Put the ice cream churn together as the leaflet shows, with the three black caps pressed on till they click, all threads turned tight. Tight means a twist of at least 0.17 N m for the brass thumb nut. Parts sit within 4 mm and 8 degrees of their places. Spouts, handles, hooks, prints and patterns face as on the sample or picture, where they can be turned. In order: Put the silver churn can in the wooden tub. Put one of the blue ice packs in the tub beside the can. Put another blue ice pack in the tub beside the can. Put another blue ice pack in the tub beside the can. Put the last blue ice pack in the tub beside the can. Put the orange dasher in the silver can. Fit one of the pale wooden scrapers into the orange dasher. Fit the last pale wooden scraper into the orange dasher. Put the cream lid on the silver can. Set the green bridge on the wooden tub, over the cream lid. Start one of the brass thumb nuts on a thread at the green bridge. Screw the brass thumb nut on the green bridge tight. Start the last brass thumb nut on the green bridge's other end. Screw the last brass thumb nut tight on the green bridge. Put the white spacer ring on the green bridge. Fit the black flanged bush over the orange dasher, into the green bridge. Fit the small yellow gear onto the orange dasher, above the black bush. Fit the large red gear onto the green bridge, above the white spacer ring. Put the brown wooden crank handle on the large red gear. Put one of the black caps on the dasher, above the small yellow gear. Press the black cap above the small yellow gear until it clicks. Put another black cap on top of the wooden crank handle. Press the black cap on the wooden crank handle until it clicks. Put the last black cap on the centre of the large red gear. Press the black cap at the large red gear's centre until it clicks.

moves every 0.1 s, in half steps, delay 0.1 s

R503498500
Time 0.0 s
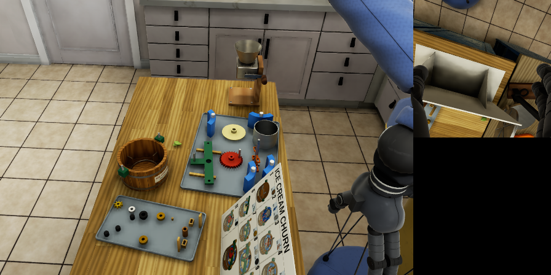C542 R576659349499600500519500402152t500408677i515590678m485590678e555544453

R503494500
R504480498e498486499
R503464497e498468499
R503450497e500456500
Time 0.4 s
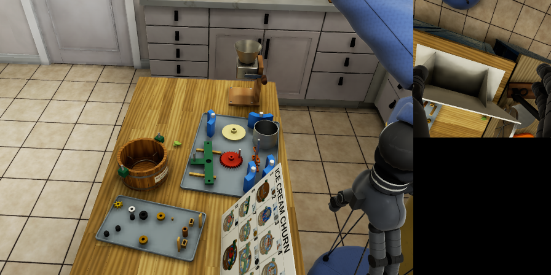C542 R576656349499600500518500402152t500408677i515590678m485590678e555543453

R503448500e502456501
R503452500e499460502
R503456500e497462500
R504460498e497464497
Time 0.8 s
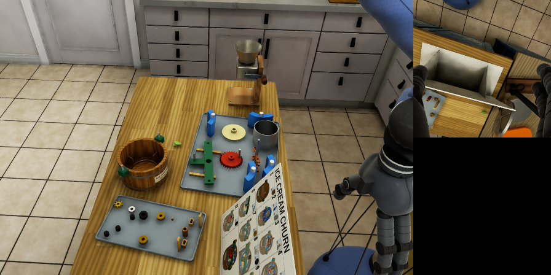C542 R576646349499600500518500402152t500408677i515590678m485590678e556533453

R503460497e497464497
R504470498e495468496
R503484500e494484498
hold
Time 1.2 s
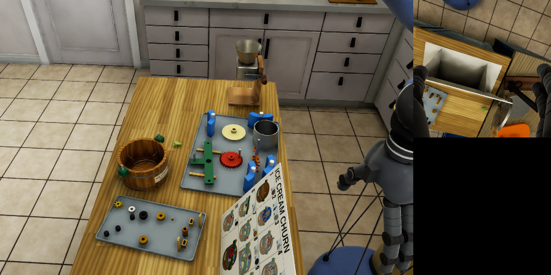C542 R577639349499600500518500402152t500408677i515590678m485590678e555524453

hold
hold
hold
hold
B502506495
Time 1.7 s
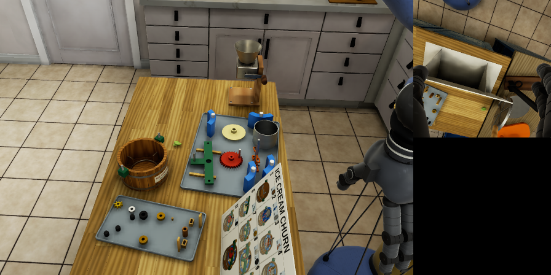C542 R576639349499600500518500402152t500408677i515590678m485590678e555524453

B506516486
B510528475
B514539466
B518548458
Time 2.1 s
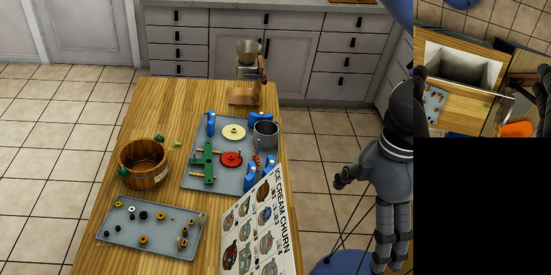C542 R572638349499600499515500401152t500408677i515590678m485590678e555524451

B521554452
B523559447
B524562445
B524561446
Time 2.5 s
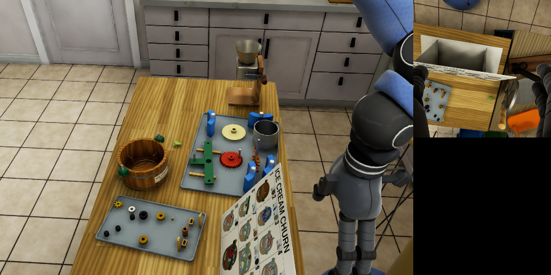C542 R556639342499600500501500400152t500408677i515590678m485590678e553524447

B523558448
B521554452
B518547459
B514538467
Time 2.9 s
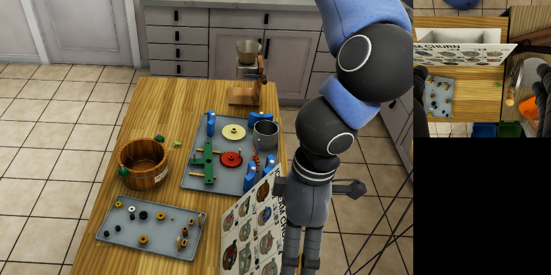C542 R537639339499600500486500401152t500408677i515590678m485590678e550524444

B510527476
B506516486
hold
hold
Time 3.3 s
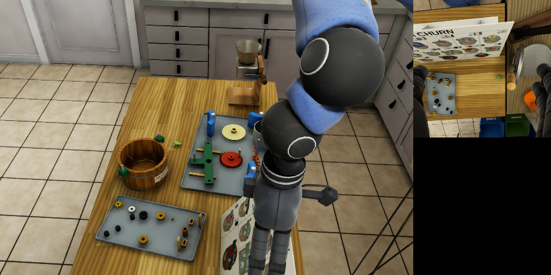C542 R527639338500600500478500402152t500408677i515590678m485590678e549524442

hold
hold
hold
hold
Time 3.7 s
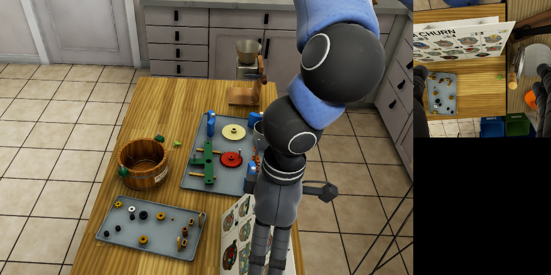C542 R528639339499600500478500402152t500408677i515590678m485590678e549524442

hold
hold
hold
R505484507t500507500i500493500m500493500
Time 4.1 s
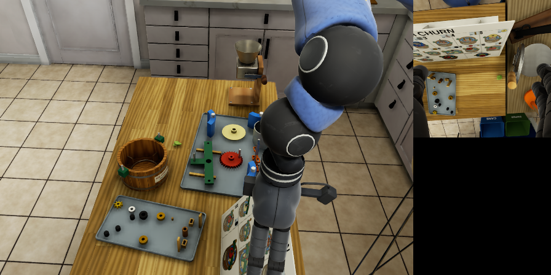C542 R527639338499600500478500402152t500408677i515590678m485590678e549524442

R506474521t500512500i500488500m500488500
R509474552t500511500i500489500m500489500
R513482584500502500500t500509499i500490499m500490499
R517498611500506500500t500507499i500489499m500489499e519500608
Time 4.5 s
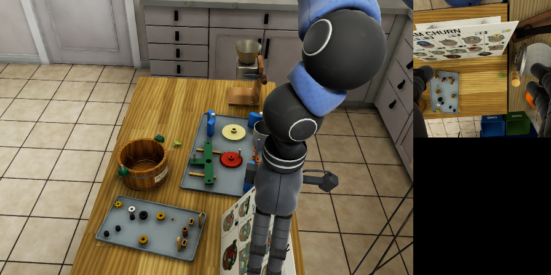C542 R528635344499600500478500402138t500419677i515579679m485579679e550522448

R518514625501508498500t500506500i500489500m500489500e522508617
R518524628501510498500t500506500i500495500m500495500e522518620
R518532625501512498500t500507500i500497500m500497500e523524619
R518536622501514498500t500504502i500493501m500493501e527528614
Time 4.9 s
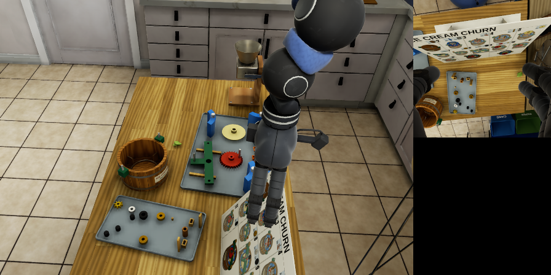C542 R531637369499600500473499404119t500426677i515568678m485568678e555523472

R517538619501514498500t500499500i500499500m500499500e531532612
R517540619501514498500t500501500i500499500m500499500e535536611
R517544619501514498500t500512500i500492500m500492500e541538607
R517544619503514500500t500503500i500501500m500501500e546540607
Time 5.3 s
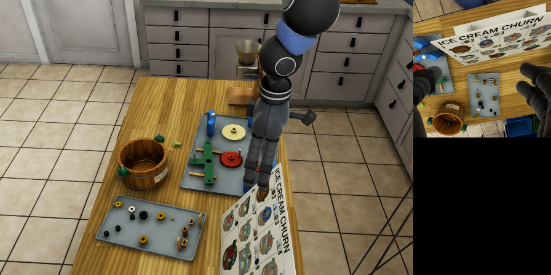C542 R534646396500600499464499407113t500429677i515565678m485565678e562529497

R519544620503514500500e552542603
R519546618503514500500t500495499e556542602
R519548618502514501500e561546601
R522548617501514498500e568548599
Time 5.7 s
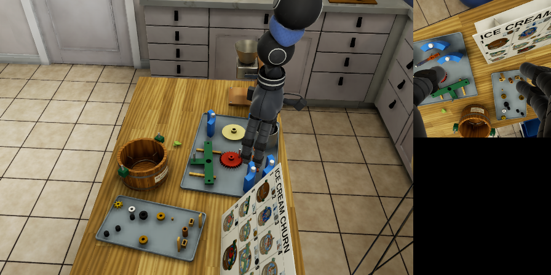C542 R538656422500600500454499411110t500433677i515565678m485565678e573538519

R522546617501514498500e574550596
R523546616502514501500e579550590
R524546614502512501500e584550586
R526548616503512500500e588554585
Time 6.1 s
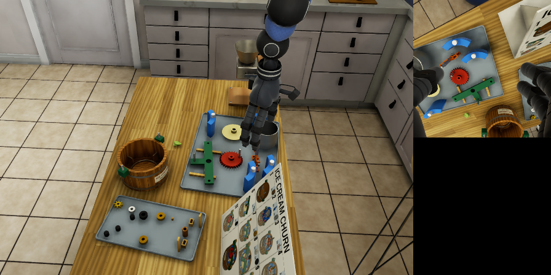C542 R542667448500600499445499416111t500432677i515566678m485566678e588548539

R527548617503514500500e592556577
R528548615502514501500e597554571
R531548615502514501500e602550565
R534546615503510500500
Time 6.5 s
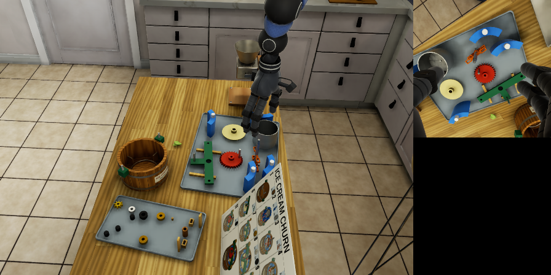C542 R547678473500600499438499422111t500432677i515566678m485566678e608559556

R535546611503508500500
R534546599
R533546582502504501500e578546532
R524540552e550532518
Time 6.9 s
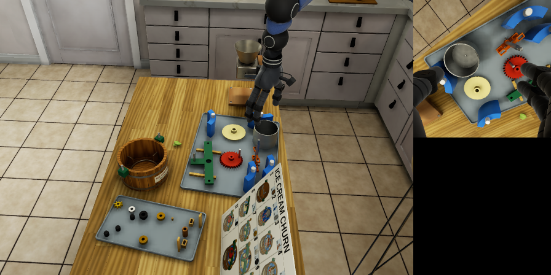C542 R554688497500600499433500426111t500432677i515566678m485566678e629570567

R513532524e524524509
R505516507e512514505
hold
hold
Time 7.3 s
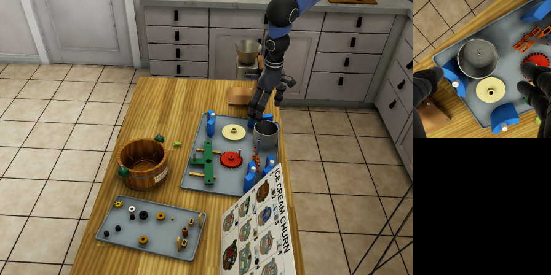C542 R557696505500600499432500426111t500432677i515566678m485566678e635575570

hold
hold
hold
R501496496
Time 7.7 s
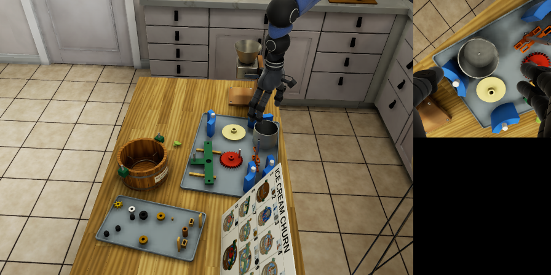C542 R558696505500600500432500426111t500432677i515566678m485566678e636575570

R502494494
hold
hold
hold
R507508504
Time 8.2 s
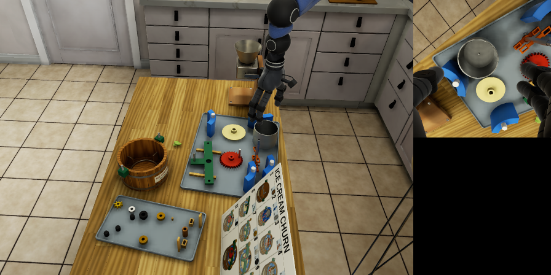C542 R558695505500600500432500426111t500432677i515566678m485566678e635574570

R514518509
R515532507
R507542501
R503550497
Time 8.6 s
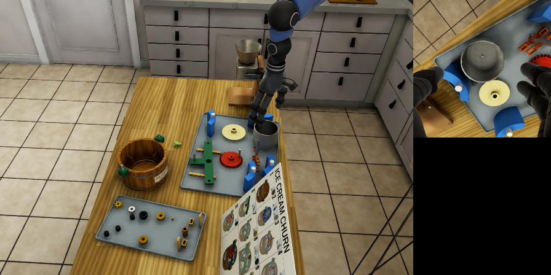C542 R560701507500600500432500426111t500432677i515566678m485566678e637577570

R501548496
R500548497
R501544496e496540502
R503532497
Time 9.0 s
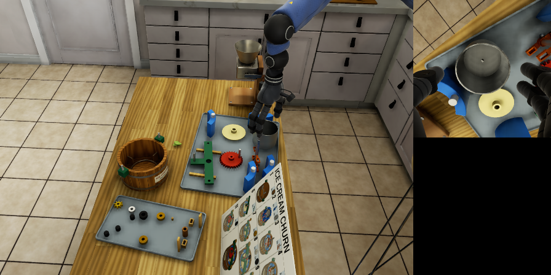C542 R559712506500600500432500426111t500432677i515566678m485566678e634581570

R504518498
R501504498
hold
hold
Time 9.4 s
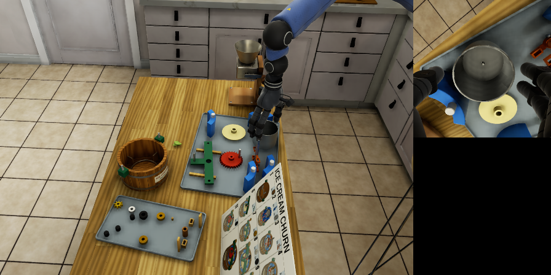C542 R560716507500600500432500426111t500432677i515566678m485566678e634586571

Rt500509500i500496500m500496500
hold
hold
Rt500501500i500496500m500496500
R503498497i500496500m500496500
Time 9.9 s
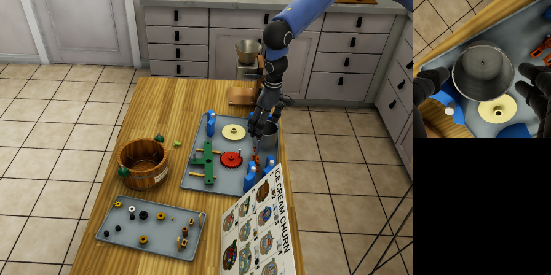C542 R560716506500600500432500426099t500440677i515561678m485561678e634586571

Ri500496500m500496500
Rt500502500i500496500m500496500
Rt500503500i500496500m500496500
Rt500503500i500496500m500496500
Rt500503500i500495500m500495500
Rt500503500i500495500m500495500
Ri500495500m500495500
Rt500503500i500495500m500495500
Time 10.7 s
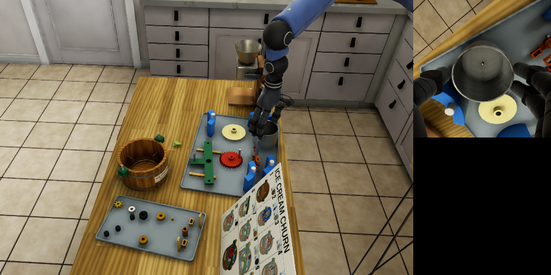C542 R560716506500600500432500426088t500443677i515554678m485554678e634586571

Rt500498500i500500499m500495500
Rt500504500i500498500m500498500
Rt500513499i500492499m500493499
Rt500521498i500486499m500487499
Rt500522497i500484498m500485498
R500486497t500522497i500482498m500482498
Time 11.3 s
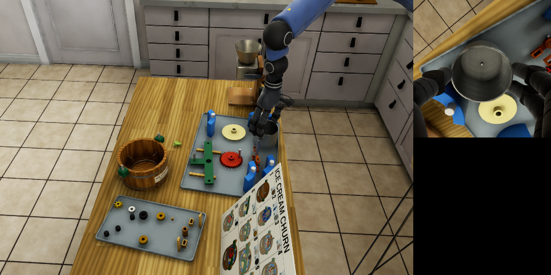C542 R560716506500600500432500426082t500446676i515551678m485551678e634586571

R498470496
R486448491
R469426481
R440418468e449456480
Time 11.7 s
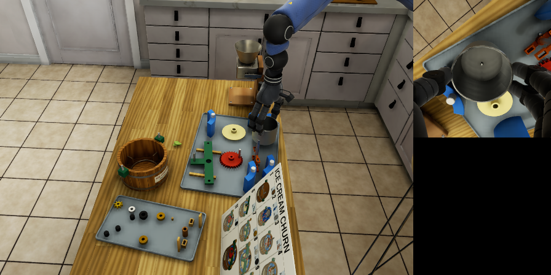C542 R558708506500600500432500426082t500446676i515551678m485550678e634584571

R412426455
R392440446
R386454440e388466447
R384464439e389470443
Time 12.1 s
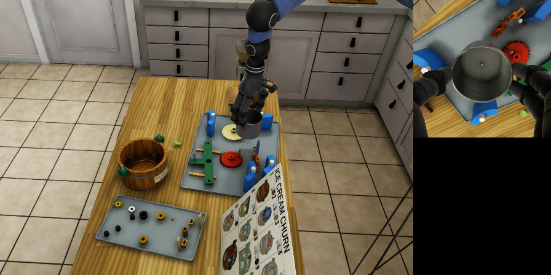C542 R538695496500600500432500427082t500446676i515551678m485550678e618575564

R383468441502498501500e391474437
R381472442e395484435
R381474442e400488432
R379476442e403490426
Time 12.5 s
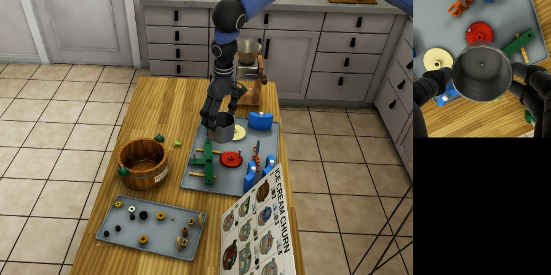C542 R513689484501600500433501426082t500446676i515551678m485550678e594568550

R377480444e407498424
R375482447e409500418
R375484450e412500413
R375488455e416508411
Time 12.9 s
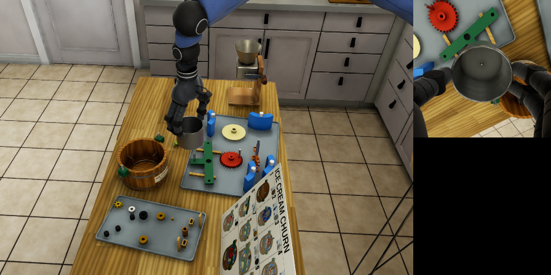C542 R486685473501600500433501426082t500446676i515551678m485550678e573566533

R372492460e416512404
R378500468e422520403
R387508476e431524405
R414518488502500504500
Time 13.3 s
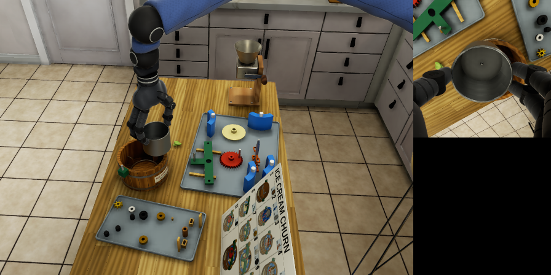C542 R460685465502600500433501426082t500446676i515551678m485550678e555568512

R449520496
R480518502
R496510502
R500502500
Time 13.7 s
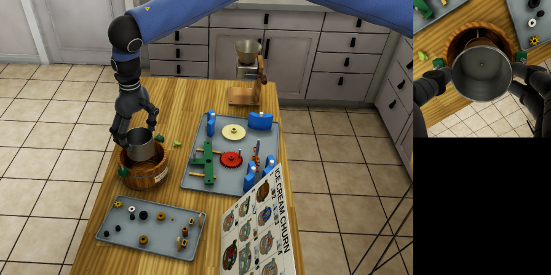C542 R449690464501600500433501426082t500446676i515551678m485550678e548572501

hold
hold
hold
hold
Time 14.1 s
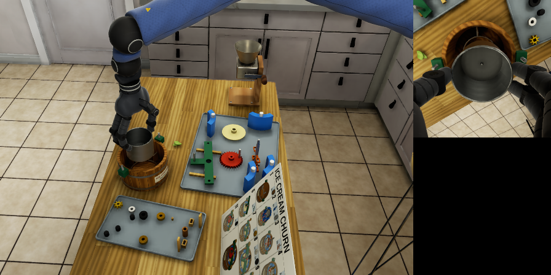C542 R449690464500600500433500426082t500446676i515551678m485550678e547572501

hold
hold
R504496498
R504496498
hold
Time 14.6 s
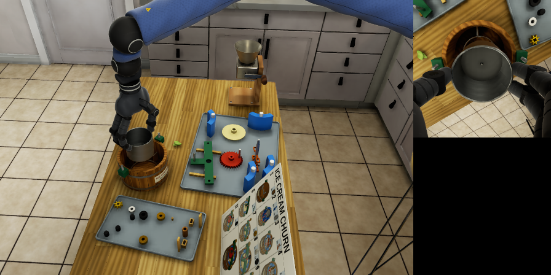C542 R449690464500600500433500426082t500446676i515551678m485550678e548572502

hold
R505510504500502500500
R506524508497504500500
R506536508
R503542503
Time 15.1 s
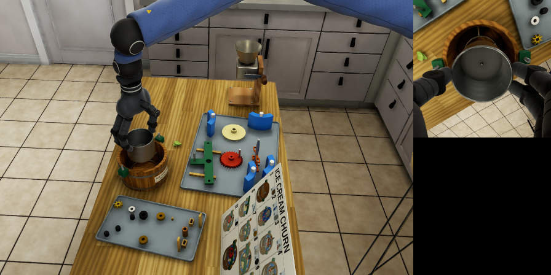C542 R450693465500600499432500427082t500446676i515551678m485550678e548574503

R503550497
R501550496
R503548497e489536488
R503540500e489526485
